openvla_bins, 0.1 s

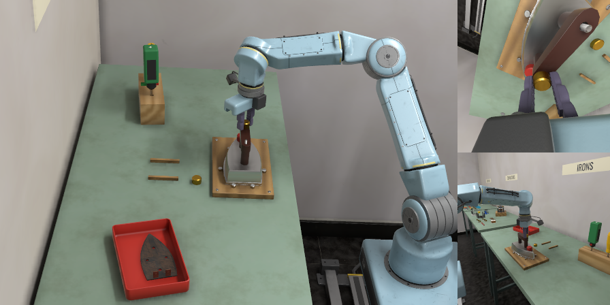R 52 -83 1956, -6 82 56, -71 36 -60, 24. Base. Camera 1165, 6 -83 -56

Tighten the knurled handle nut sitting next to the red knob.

129 129 127 127 159 150 0 128 128 128
